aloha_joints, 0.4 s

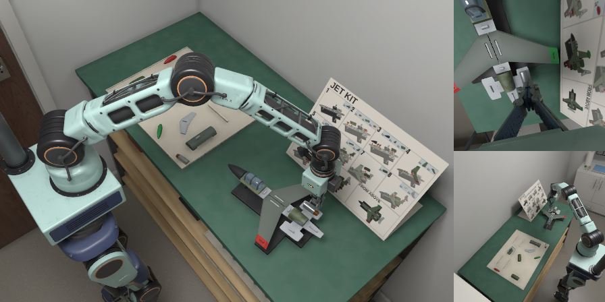R joints 30 58 -18 67 19 53 32, 532 -419 102, 7 -6 -100, 99 14 6, 0. Torso joints 455. Base. Camera -74 -754 1203, 38 47 -80, 78 -62 0
[0.529, 1.015, -0.310, 1.170, 0.331, 0.917, 0.550, 0.00, 0.455, 0.000, 0.000, 0.000]

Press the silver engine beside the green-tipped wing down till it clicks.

[0.533, 1.042, -0.304, 1.164, 0.336, 0.897, 0.548, 0.00, 0.455, 0.000, 0.000, 0.000]
